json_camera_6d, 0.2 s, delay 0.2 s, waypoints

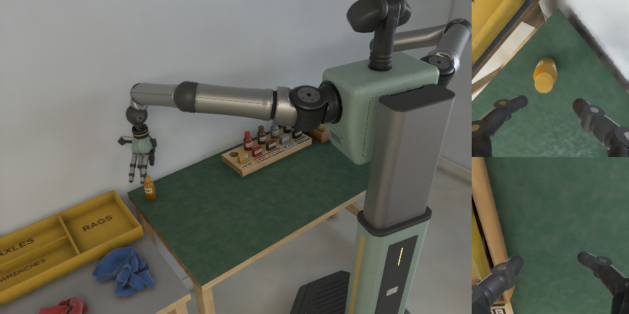R 598 -197 1870, 6 82 57, 57 44 -69, 61, tips 0 -40 145, 23 101 131, 0 39 147, -23 103 129. L -342 40 1627, 6 83 56, 23 -56 80, 50, tips 0 35 145, 23 -102 129, 0 -33 146, -23 -103 129. Base. Camera 1083, -6 -82 -57
{"right": {"position": [0.598, -0.197, 1.870], "rotation": [0.818, -0.365, 0.444, 0.572, 0.440, -0.693], "gripper": 0.061, "thumb": [0.000, -0.040, 0.145], "index": [0.023, 0.101, 0.131], "middle": [0.000, 0.039, 0.147], "ring": [-0.023, 0.103, 0.129]}, "left": {"position": [-0.342, 0.040, 1.627], "rotation": [-0.972, -0.082, 0.221, 0.229, -0.556, 0.799], "gripper": 0.050, "thumb": [0.000, 0.035, 0.145], "index": [0.023, -0.102, 0.129], "middle": [0.000, -0.033, 0.146], "ring": [-0.023, -0.103, 0.129]}, "base": [0.000, 0.000, 0.000]}

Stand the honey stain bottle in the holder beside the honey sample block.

{"right": {"position": [0.599, -0.196, 1.870], "rotation": [0.818, -0.365, 0.444, 0.572, 0.439, -0.693], "gripper": 0.062, "thumb": [0.000, -0.040, 0.145], "index": [0.023, 0.104, 0.128], "middle": [0.000, 0.040, 0.147], "ring": [-0.023, 0.103, 0.129]}, "left": {"position": [-0.354, 0.053, 1.628], "rotation": [-0.964, -0.108, 0.241, 0.260, -0.552, 0.792], "gripper": 0.051, "thumb": [0.000, 0.036, 0.145], "index": [0.023, -0.102, 0.130], "middle": [0.000, -0.033, 0.146], "ring": [-0.023, -0.103, 0.129]}, "base": [0.000, -0.001, -0.001]}
